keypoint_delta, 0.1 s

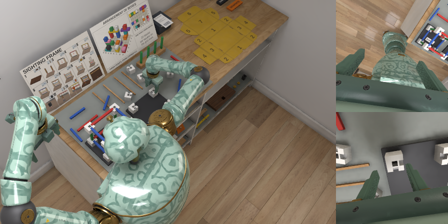R 39 1523 1173, 0 100 1, 78 0 -62, 57. L -326 1056 546, 0 100 0, 45 0 89, 110. Base. Camera 1612, 7 83 55, 100 -9 0

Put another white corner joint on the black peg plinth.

R464488494495501490507501508 L500500500 B500500500
